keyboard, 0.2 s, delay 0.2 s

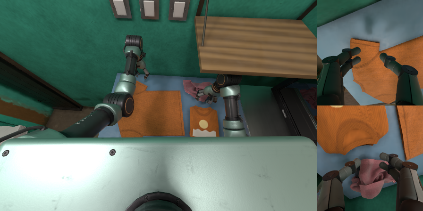R 282 604 324, -7 99 9, -92 -10 39, 40, tips 0 -29 145, 12 28 147, -12 28 147. L -118 584 498, 0 100 -1, 90 0 -43, 41, tips 0 30 146, 12 -29 147, -12 -29 147. Base. Head 0 65. Camera 695, 0 91 42, 100 0 0

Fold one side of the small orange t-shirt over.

R> a16 f3 w13 e8 j1 L> a7 f5 s1 e7 x1
